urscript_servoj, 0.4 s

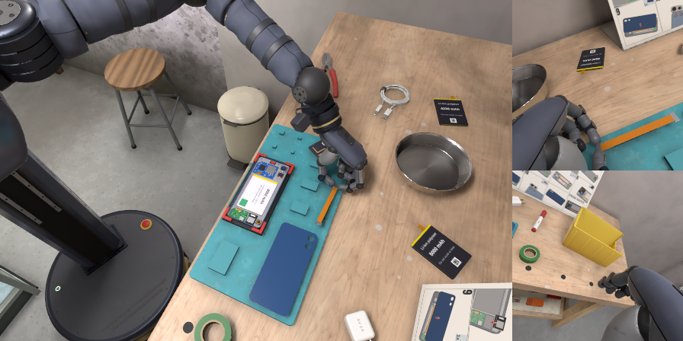R joints 124 17 -84 123 90 -96 105, 373 13 280, 0 0 -100, 100 0 0, 96, tips 15 -12 123, 21 106 124, 4 106 125, -13 107 122, -28 104 102. L joints 83 87 -105 84 102 -26 20, 524 553 8, 15 -34 -93, -92 -39 0, 1, tips 18 -34 106, 19 -57 108, 6 -44 69, -10 -41 61, -21 -39 55. Torso joints 688. Base. Camera 700 217 616, -45 33 -83, 66 75 -6
servoj([2.1596, 0.3052, -1.4729, 2.1439, 1.5688, -1.6672, 1.8364]) # right
rq_move(0) # right
set_thumb([0.015, -0.012, 0.123]) # right
set_index([0.021, 0.106, 0.124]) # right
set_middle([0.004, 0.106, 0.125]) # right
set_ring([-0.013, 0.107, 0.122]) # right
set_little([-0.028, 0.104, 0.102]) # right
servoj([1.4496, 1.5134, -1.8352, 1.4588, 1.7844, -0.4601, 0.3463]) # left
rq_move(251) # left
set_thumb([0.018, -0.034, 0.106]) # left
set_index([0.019, -0.057, 0.108]) # left
set_middle([0.006, -0.044, 0.069]) # left
set_ring([-0.010, -0.041, 0.061]) # left
set_little([-0.021, -0.039, 0.055]) # left
set_torso([0.688])
set_base([0.000, 0.000, 0.0000])

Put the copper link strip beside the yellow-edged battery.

servoj([2.1602, 0.3055, -1.4722, 2.1450, 1.5695, -1.6676, 1.8374]) # right
servoj([1.4729, 1.5447, -1.8104, 1.5042, 1.7174, -0.5031, 0.4134]) # left
rq_move(255) # left
set_thumb([0.018, -0.037, 0.104]) # left
set_index([0.019, -0.054, 0.106]) # left
set_middle([0.006, -0.045, 0.067]) # left
set_ring([-0.011, -0.041, 0.059]) # left
set_little([-0.021, -0.040, 0.054]) # left
set_base([0.000, 0.000, -0.0002])
